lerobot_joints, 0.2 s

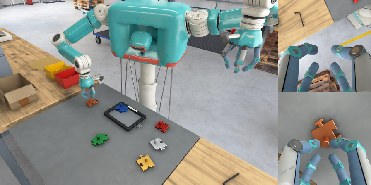R joints 33 54 -59 123 54 -88 74, 312 -247 60, 0 -1 -100, 100 -9 0, 26, tips 0 -19 123, 19 0 123, 0 20 123, -20 0 123. L joints 60 101 -38 110 -69 104 -60, 349 459 415, 0 0 -100, 0 -100 0, 35, tips 0 24 123, 24 0 123, 0 -24 123, -24 0 123. Torso joints 598. Base. Camera 976 395 680, -75 -35 -57, -43 90 0
{"right_j1.pos": 32.7, "right_j2.pos": 54.2, "right_j3.pos": -59.2, "right_j4.pos": 123.0, "right_j5.pos": 54.2, "right_j6.pos": -87.9, "right_j7.pos": 74.3, "right_grip.pos": 20, "right_thumb_x.pos": 0.0, "right_thumb_y.pos": -19.5, "right_thumb_z.pos": 122.9, "right_index_x.pos": 19.5, "right_index_y.pos": 0.0, "right_index_z.pos": 123.2, "right_middle_x.pos": 0.0, "right_middle_y.pos": 19.7, "right_middle_z.pos": 123.2, "right_ring_x.pos": -19.8, "right_ring_y.pos": 0.0, "right_ring_z.pos": 123.1, "left_j1.pos": 59.8, "left_j2.pos": 100.8, "left_j3.pos": -37.6, "left_j4.pos": 109.6, "left_j5.pos": -69.5, "left_j6.pos": 103.8, "left_j7.pos": -59.6, "left_grip.pos": 28, "left_thumb_x.pos": 0.0, "left_thumb_y.pos": 24.5, "left_thumb_z.pos": 122.8, "left_index_x.pos": 24.0, "left_index_y.pos": 0.0, "left_index_z.pos": 123.1, "left_middle_x.pos": 0.0, "left_middle_y.pos": -24.0, "left_middle_z.pos": 123.1, "left_ring_x.pos": -24.0, "left_ring_y.pos": 0.0, "left_ring_z.pos": 123.1, "t1.pos": 598.2, "forward.pos": 0.0, "left.pos": 0.0, "turn_left.pos": 0.0}

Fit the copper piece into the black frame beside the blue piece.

{"right_j1.pos": 32.4, "right_j2.pos": 53.3, "right_j3.pos": -59.9, "right_j4.pos": 121.7, "right_j5.pos": 53.2, "right_j6.pos": -87.4, "right_j7.pos": 74.0, "right_grip.pos": 14, "right_thumb_x.pos": 0.0, "right_thumb_y.pos": -15.5, "right_thumb_z.pos": 122.9, "right_index_x.pos": 14.5, "right_index_y.pos": 0.0, "right_index_z.pos": 123.2, "right_middle_x.pos": 0.0, "right_middle_y.pos": 14.7, "right_middle_z.pos": 123.2, "right_ring_x.pos": -14.8, "right_ring_y.pos": 0.0, "right_ring_z.pos": 123.1, "left_j1.pos": 59.8, "left_j2.pos": 100.8, "left_j3.pos": -37.6, "left_j4.pos": 109.6, "left_j5.pos": -69.5, "left_j6.pos": 103.8, "left_j7.pos": -59.6, "left_grip.pos": 28, "left_thumb_x.pos": 0.0, "left_thumb_y.pos": 25.3, "left_thumb_z.pos": 123.0, "left_index_x.pos": 24.4, "left_index_y.pos": 0.0, "left_index_z.pos": 123.0, "left_middle_x.pos": 0.0, "left_middle_y.pos": -24.4, "left_middle_z.pos": 123.0, "left_ring_x.pos": -24.4, "left_ring_y.pos": 0.0, "left_ring_z.pos": 123.0, "t1.pos": 598.2, "forward.pos": 0.1, "left.pos": 0.0, "turn_left.pos": 0.0}
